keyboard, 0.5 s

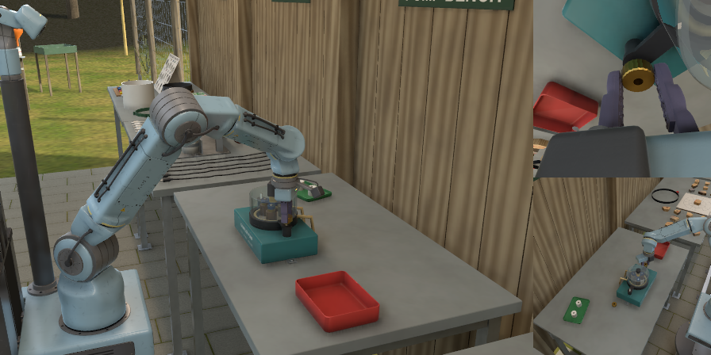R 40 553 1308, 0 100 -1, 29 1 96, 29. Base. Camera 671, 0 32 95, 100 1 0

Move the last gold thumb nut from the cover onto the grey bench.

> d4 r28 s10 e9 x8
